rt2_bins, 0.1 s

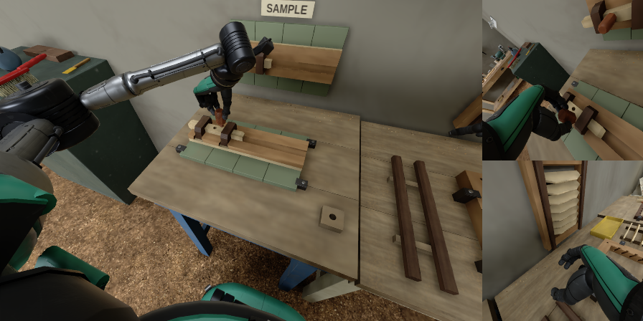R 640 -339 143, 58 27 -77, 42 -91 0, 48, tips 15 15 125, 24 78 125, 6 78 125, -10 40 66, -21 39 59. L 519 266 141, 0 0 -100, -42 -91 0, 23, tips 15 -27 124, 24 -65 125, 6 -66 125, -10 -43 56, -22 -42 51. Base. Head 22 44. Camera 123 30 467, 59 27 -77, 37 -93 -4

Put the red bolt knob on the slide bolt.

0 128 128 128 128 128 128 126 128 128 128 128 128 128 128 128 128 128 128 128 128 128 128 132 138 126 128 128 137 233 128 128 128 128 128 128 128 128 128 128 128 128 128 128 128 128 128 128 128 128
